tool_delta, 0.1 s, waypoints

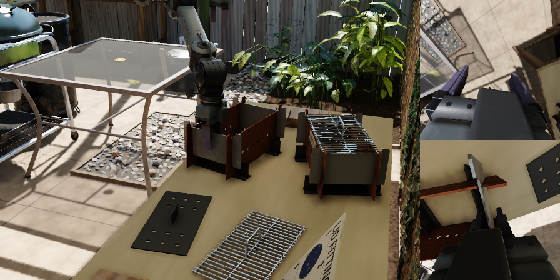R 6 560 1250, 1 100 0, -57 0 -82, 30. L 41 385 2262, 0 100 0, 50 0 -87, 94. Base. Camera 661, 0 40 91, 100 0 0

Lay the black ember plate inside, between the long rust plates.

R500500498500499501500 L500499500 B500500500
